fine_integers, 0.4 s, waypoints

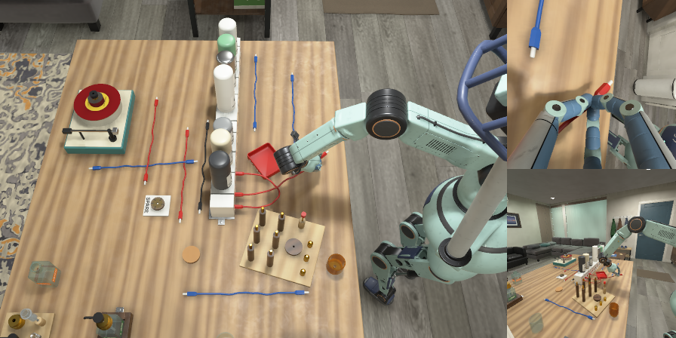R 439 201 74, 4 -67 -75, -85 -41 33, 0, tips 0 -5 147, 4 4 144, -7 7 148. Base. Camera -39 936 1469, 37 -34 -87, -68 -74 0
43857,20128,7404,21721,-11866,4965,0,0,-521,14707,377,375,14352,-746,713,14787,0,0,0

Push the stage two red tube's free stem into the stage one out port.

43854,20126,8406,21617,-12025,4913,5530,0,3246,11459,-3023,-1725,10352,3482,-2011,9726,1,1,0
